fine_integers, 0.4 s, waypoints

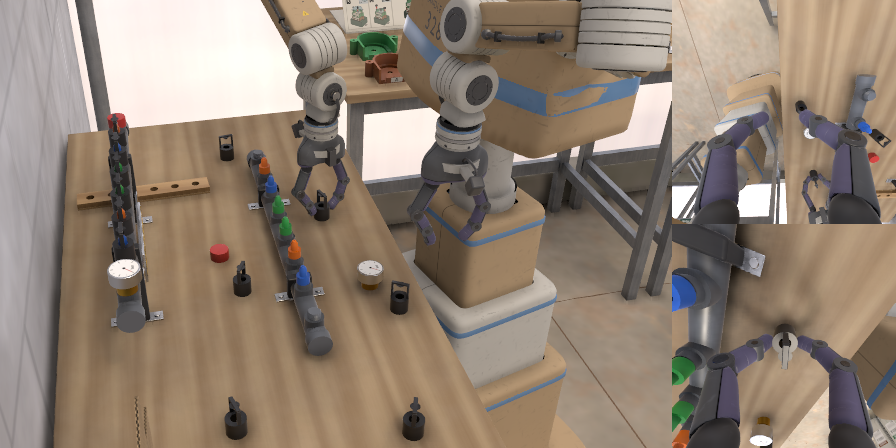R 307 -88 28, 0 1 -100, -100 -7 0, 25, tips 0 -20 146, 0 22 147. L 289 272 180, 1 0 -100, 97 -24 1, 35, tips 0 26 146, 0 -26 147. Base. Camera 887 1036 840, -40 -73 -56, -88 47 1
30697,-8751,2824,-22891,21435,34,2529,0,-2009,14593,0,2180,14661,28937,27213,17984,24690,19395,107,3503,0,2598,14594,0,-2564,14690,0,0,0

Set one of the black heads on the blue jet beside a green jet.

30830,-8859,7617,-22837,21484,23,870,0,-472,14024,0,-94,13766,28937,27205,17984,24687,19391,100,3525,0,2667,14593,0,-2625,14649,4,1,-2
